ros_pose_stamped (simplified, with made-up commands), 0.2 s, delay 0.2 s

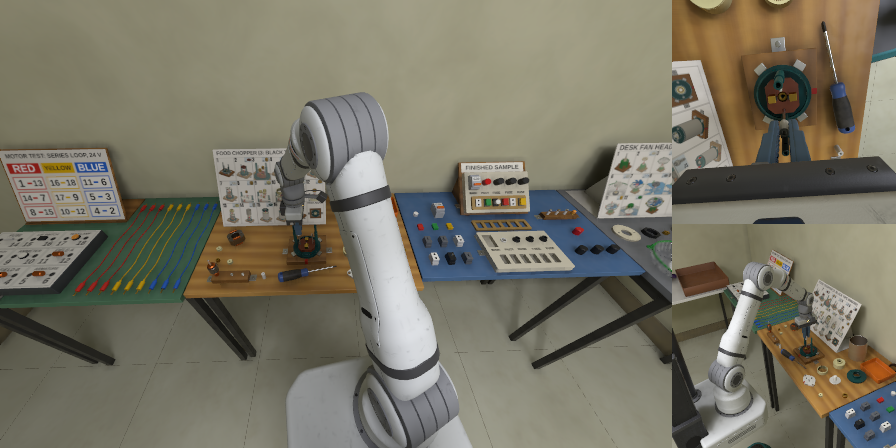R 581 138 119, -1 0 -100, -98 18 1, 11. Base. Camera 3 133 710, 69 -15 -71, -21 -98 0
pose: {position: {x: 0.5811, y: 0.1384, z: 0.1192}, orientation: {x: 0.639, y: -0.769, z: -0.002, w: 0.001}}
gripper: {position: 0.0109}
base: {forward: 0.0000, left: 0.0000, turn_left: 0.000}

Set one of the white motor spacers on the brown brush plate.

pose: {position: {x: 0.5806, y: 0.1386, z: 0.1084}, orientation: {x: 0.639, y: -0.769, z: -0.002, w: 0.001}}
gripper: {position: 0.0003}
